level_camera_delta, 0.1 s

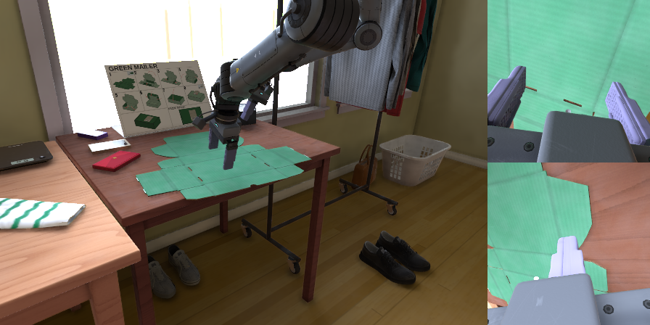R 10 336 1261, -44 89 -12, 78 45 45, 0. L -64 361 918, -14 96 25, 47 28 -84, 94. Base. Camera 429, 1 39 92, 100 -1 0

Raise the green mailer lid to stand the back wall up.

R467506532490500518501 L554500491504500502499 B500500500
